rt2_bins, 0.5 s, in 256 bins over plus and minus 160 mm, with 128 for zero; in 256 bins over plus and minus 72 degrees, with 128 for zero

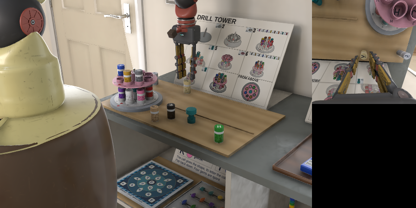R 723 141 86, 0 0 -100, -10 99 0, 36. Base. Camera -297 -745 550, 64 66 -40, 71 -71 -5

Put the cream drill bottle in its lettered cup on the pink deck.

0 129 128 109 128 128 128 186 128 128 128
